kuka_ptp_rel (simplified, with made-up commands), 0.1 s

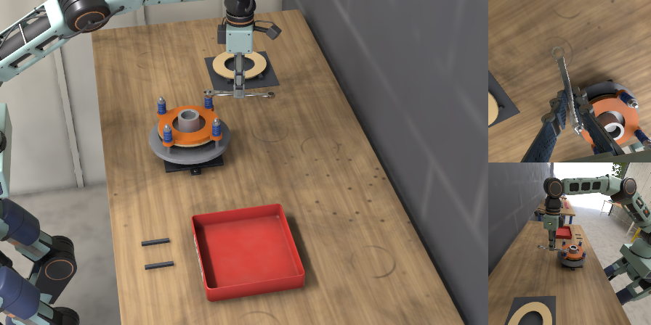R joints 12 51 36 56 -28 82 29, 658 43 142, -2 0 -100, -20 -98 1, 13. Torso joints 328. Base. Camera 364 -1563 1231, 14 76 -63, 98 -19 -1

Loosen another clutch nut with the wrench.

PTP_REL {A1 -0.30, A2 0.08, A3 0.18, A4 -0.08, A5 -0.35, A6 0.19, A7 -1.49}
GRIP(0.0)
